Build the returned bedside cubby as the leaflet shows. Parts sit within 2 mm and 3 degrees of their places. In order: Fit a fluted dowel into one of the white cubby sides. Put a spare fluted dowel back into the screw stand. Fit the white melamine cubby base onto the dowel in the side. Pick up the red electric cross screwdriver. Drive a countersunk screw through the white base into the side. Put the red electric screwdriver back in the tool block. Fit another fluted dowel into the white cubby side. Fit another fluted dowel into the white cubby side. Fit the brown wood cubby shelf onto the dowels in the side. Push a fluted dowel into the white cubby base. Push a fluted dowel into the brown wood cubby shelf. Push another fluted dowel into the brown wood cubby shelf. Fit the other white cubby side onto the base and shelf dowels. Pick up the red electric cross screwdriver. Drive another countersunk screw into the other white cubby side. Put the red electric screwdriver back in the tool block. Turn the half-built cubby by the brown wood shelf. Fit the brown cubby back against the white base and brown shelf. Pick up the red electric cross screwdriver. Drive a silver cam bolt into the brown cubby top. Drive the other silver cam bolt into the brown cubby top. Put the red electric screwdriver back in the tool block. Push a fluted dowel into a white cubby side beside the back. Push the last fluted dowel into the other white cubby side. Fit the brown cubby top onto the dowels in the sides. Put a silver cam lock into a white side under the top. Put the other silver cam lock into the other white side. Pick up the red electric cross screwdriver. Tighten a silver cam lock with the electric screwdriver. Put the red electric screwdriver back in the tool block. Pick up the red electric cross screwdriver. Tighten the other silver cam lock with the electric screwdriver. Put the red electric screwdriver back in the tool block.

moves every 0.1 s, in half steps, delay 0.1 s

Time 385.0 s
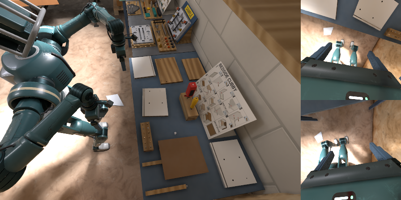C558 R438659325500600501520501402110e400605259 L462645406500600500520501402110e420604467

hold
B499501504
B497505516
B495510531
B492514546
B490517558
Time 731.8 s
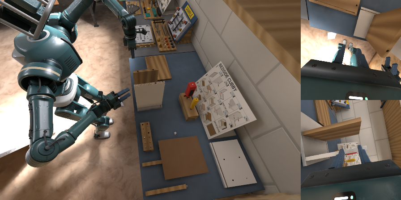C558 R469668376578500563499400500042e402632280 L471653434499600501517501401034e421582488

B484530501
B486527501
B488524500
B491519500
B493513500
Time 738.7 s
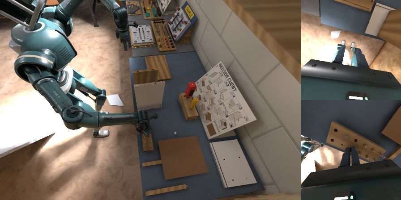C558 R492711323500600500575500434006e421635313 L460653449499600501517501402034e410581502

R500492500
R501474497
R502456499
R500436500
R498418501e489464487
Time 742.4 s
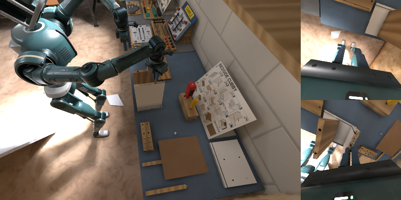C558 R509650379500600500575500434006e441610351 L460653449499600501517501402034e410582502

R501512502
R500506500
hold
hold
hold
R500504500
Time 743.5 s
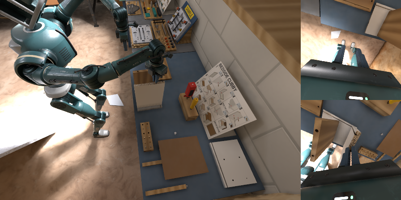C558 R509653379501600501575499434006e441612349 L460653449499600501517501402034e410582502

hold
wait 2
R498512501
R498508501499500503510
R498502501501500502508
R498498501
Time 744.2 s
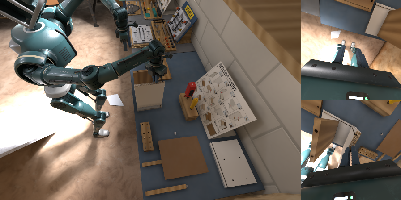C558 R509653379500600500575500434014e441612349 L460653449499600501517501402034e410582502

R501484497500500500500
R501476497
R505482496
R508494493
R508508493
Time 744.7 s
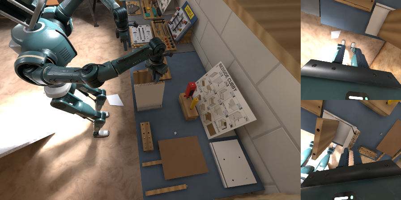C558 R510650378500600501575500434014e441611351 L460653449499600501517501402034e410582502

R504516494
R503524497
R502532499
R501544497
R501550497
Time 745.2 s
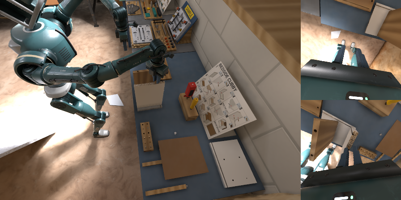C558 R510652377502600501575499434014e441612350 L460652449499600501517501402034e410581502

R501556497e503518492
R503560497
R503558497
hold
hold
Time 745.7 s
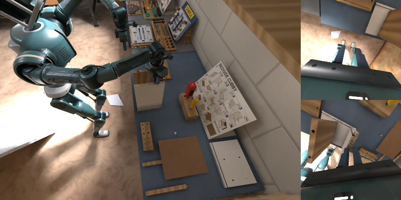C558 R510654378503600502575499434014e441612349 L459652449499600501517501402034e411582502

R503558497
R503562497
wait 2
R503550497
R503538497
R503510497
R501478497
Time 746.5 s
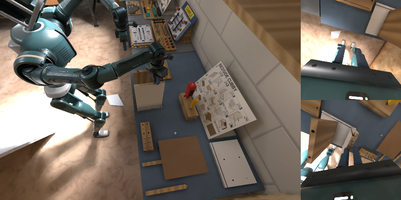C558 R510654377501600501575500434014e441613350 L460653449499600501517501402034e410582502

R500446496
R497430488
R493452460
R490480431498500501504
R486500405499500503500e479496435
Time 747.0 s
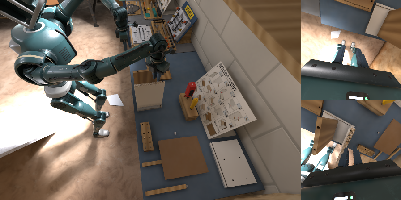C558 R510642371500600500575500434015e440607348 L460652449499600501517501402034e410582502

R482508395
R481512392499500503500
R481514392
R481514393
R481512392499500503500
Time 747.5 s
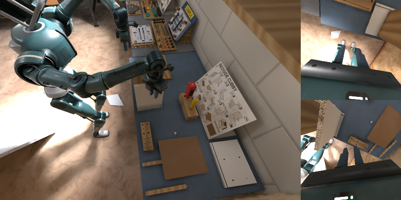C558 R505645340499600500575500434018e433609331 L460653449499600501517501402034e410581502

R481512393
R483518399
R488540421498500501500
R492566447e487524473
R497588475e487532473
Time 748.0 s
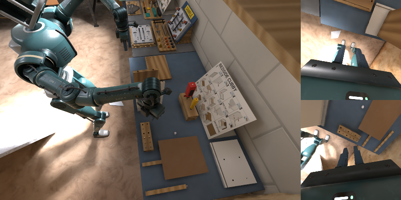C558 R501652318498600499575501434018e429613323 L460653449499600501517501402034e410581502

R500602494
R500610500
R500612500
R500610500
R500610500500498500500
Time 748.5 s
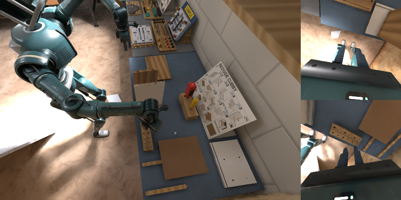C558 R501680316498600499575501434018e427626319 L460653449499600501517501402034e410582502

R500608500
R501604502e509538516
R501588502
R500570500
R500548500
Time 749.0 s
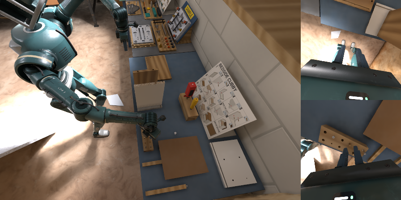C558 R501709316498600499575501434018e429637324 L460653449499600501517501402034e410582502

R499528498
R500512500
hold
hold
R500494500
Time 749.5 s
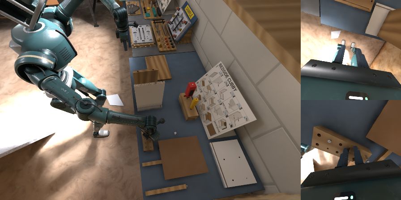C558 R501712316498600499575501434018e430639325 L460653449499600501517501402034e410582502

R501490502
R499488503
R497490503
R499502503
R500514500
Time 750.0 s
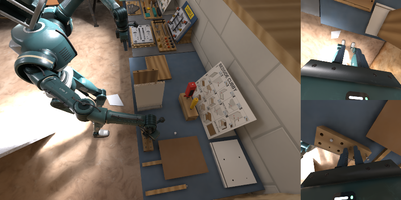C558 R501710316498600499575501434018e429638324 L460653449499600501517501402034e410582502

R500516500
R500510500
hold
hold
R500500500500500500482
hold
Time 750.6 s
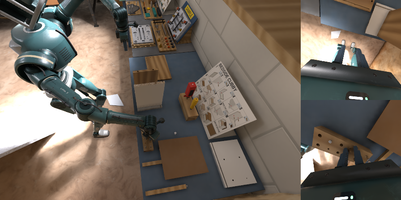C558 R501713317498600499575501434018e429639325 L460653449499600501517501402034e410582502

hold
hold
hold
hold
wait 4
R500496500
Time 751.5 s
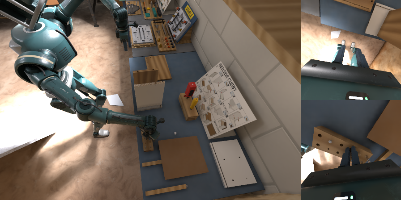C558 R501713316498600499575501434006e429639324 L460653449499600501517501402034e410582502

R500488500
R500474500
R500458500
R500436500
R500418500
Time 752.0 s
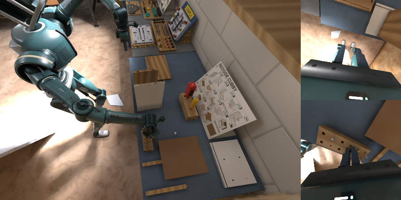C558 R501703316498600499575501434006e428634321 L460653449499600501517501402034e410582502

R499404503
R498398501e493452488
R500392500e499450496
R500390500e501452502
R501390502e506456509
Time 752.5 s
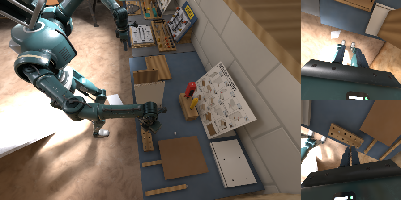C558 R501675316498600499575501434006e426622319 L460653449499600501517501402034e411581502

R501392502500502500500e505454513
R501392502
R500396504
R501410519
R503428540
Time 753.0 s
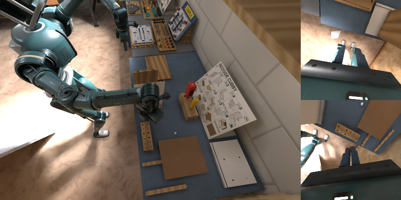C558 R501647318498600499575501434006e429610324 L460653449499600501517501402034e410582502

R505456567
R507478588
R508492602e511496522
R509500608502500499500e514496525
R508500611e517494532
